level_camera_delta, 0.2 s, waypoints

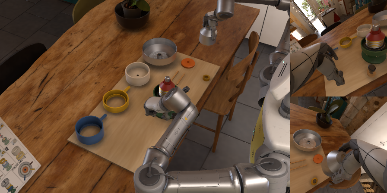R 310 1104 1495, 0 100 0, -18 0 98, 78, tips 11 4 134, 26 99 136, 7 98 135, -11 47 60. L 39 1188 1022, 8 99 12, 85 -1 -53, 27, tips 15 -20 122, 17 -80 123, 7 -47 80, -11 -43 71. Base. Camera 1396, -1 72 69, 100 1 0

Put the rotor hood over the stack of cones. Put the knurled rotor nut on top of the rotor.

R464488461500500500485t496521499i499492501m500489499r500500500 L493504460487497507501t500500500i499501500m500500499r500500500 B500500500
